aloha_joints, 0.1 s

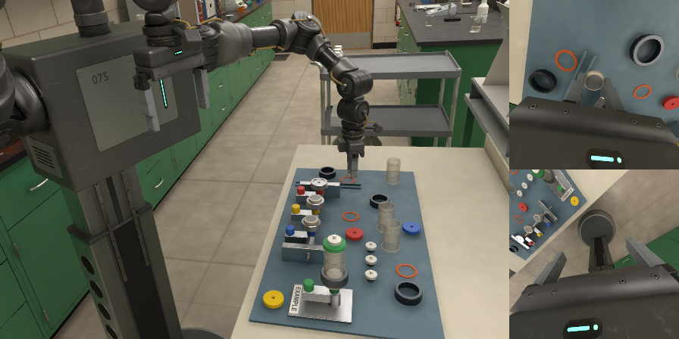R joints 136 9 -85 124 -69 43 -145, 314 -33 496, 0 0 -100, 0 -100 0, 110. L joints 79 83 -114 96 -55 -5 -38, 331 607 82, 1 0 -100, 64 -77 0, 34. Torso joints 843. Camera 873 -484 738, -58 67 -46, 78 62 -9
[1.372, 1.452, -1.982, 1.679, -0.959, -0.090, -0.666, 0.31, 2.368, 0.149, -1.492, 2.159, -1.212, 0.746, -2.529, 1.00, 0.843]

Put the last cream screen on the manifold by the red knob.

[1.402, 1.489, -1.937, 1.883, -1.057, -0.169, -0.520, 0.21, 2.368, 0.150, -1.492, 2.160, -1.212, 0.745, -2.528, 1.00, 0.843]
